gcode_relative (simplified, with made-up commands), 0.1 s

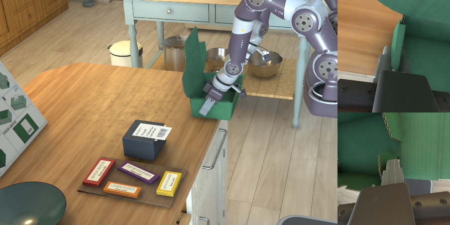R 435 -106 59, 36 36 -86, 14 -93 -33, 0. L 492 121 33, 48 1 -88, 3 -100 0, 13. Base. Camera 64 1664 983, 30 -81 -51, -95 -32 -5

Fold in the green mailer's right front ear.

T1 G91 G1 X-1.7 Y9.6 Z0.0 A-0.6 B0.4 C0.2 S0.0
T2 G91 G1 X0.0 Y0.0 Z0.0 A0.0 B0.0 C0.0 S6.9
